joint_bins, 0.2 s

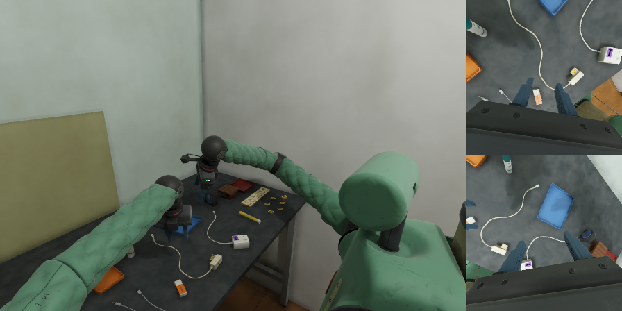R joints 95 42 -66 121 82 -112 29, 675 -148 243, 40 -9 -91, 63 -69 35, 76. L joints 106 38 -90 118 103 -80 24, 649 16 147, 7 -22 -97, -84 -54 6, 44. Torso joints 448. Camera 160 565 689, 43 -84 -33, -89 -46 2

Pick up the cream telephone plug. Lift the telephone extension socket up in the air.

144 139 99 135 155 143 143 176 123 129 130 136 125 136 114 102 126
